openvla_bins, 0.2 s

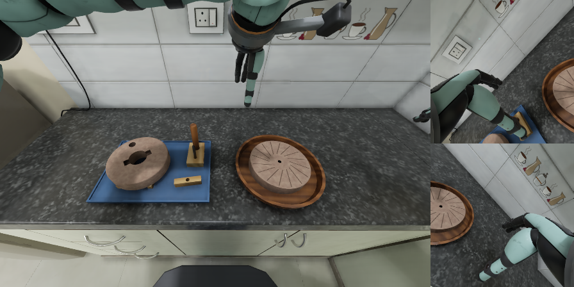R 419 -16 268, 0 68 74, 0 -74 68, 81, tips 13 -10 103, 18 89 104, 3 90 105. L 61 -115 312, 0 68 74, 0 74 -68, 81, tips 13 10 103, 18 -89 104, 3 -90 105. Base. Head 0 38. Camera 471, 0 -68 -74

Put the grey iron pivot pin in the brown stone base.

124 128 129 128 126 126 255 128 130 128 128 126 128 128 126 128 125 129 129 128 130 130 255 128 126 128 128 130 128 128 130 128 128 128 128 128 128
